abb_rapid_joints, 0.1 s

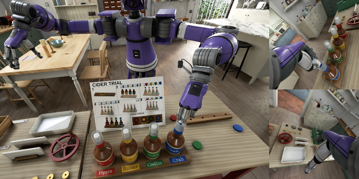R joints 106 73 -62 97 -104 81 -155, 516 -395 410, 0 0 -100, 100 -6 0, 96, tips 15 -12 123, 21 106 124, 4 106 125, -13 107 122. L joints 102 72 -84 101 75 -53 17, 536 337 272, 4 3 -100, -97 26 -3, 14, tips 15 -32 125, 24 -61 125, 6 -60 126, -11 -43 56. Torso joints 486. Base. Camera 871 262 643, -74 -26 -62, -30 95 -4
T_ROB_R: MoveAbsJ [105.7,72.9,-62.4,96.7,-104.2,81.3,-155.2], vmax, fine, tool0;
T_ROB_R: g_MoveTo 96.0;
T_ROB_R: Set_thumb [15.0,-12.0,123.1];
T_ROB_R: Set_index [21.1,105.7,124.2];
T_ROB_R: Set_middle [4.0,106.3,125.3];
T_ROB_R: Set_ring [-12.5,106.7,121.6];
T_ROB_L: MoveAbsJ [102.2,72.5,-84.0,100.8,75.3,-53.5,16.8], vmax, fine, tool0;
T_ROB_L: g_MoveTo 13.9;
T_ROB_L: Set_thumb [15.3,-31.8,124.5];
T_ROB_L: Set_index [23.9,-61.1,124.9];
T_ROB_L: Set_middle [5.9,-60.5,125.6];
T_ROB_L: Set_ring [-10.7,-42.9,55.5];
Set_torso [485.8];
Set_base [0.0,0.0,0.0];

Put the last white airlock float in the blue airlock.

T_ROB_R: Set_thumb [14.9,-12.0,123.1];
T_ROB_L: MoveAbsJ [101.2,72.4,-84.3,100.7,74.6,-52.3,17.1], vmax, fine, tool0;
T_ROB_L: g_MoveTo 0.5;
T_ROB_L: Set_thumb [15.6,-43.7,120.5];
T_ROB_L: Set_index [23.1,-56.5,123.5];
T_ROB_L: Set_middle [5.8,-53.7,122.9];
T_ROB_L: Set_ring [-10.8,-43.0,55.6];
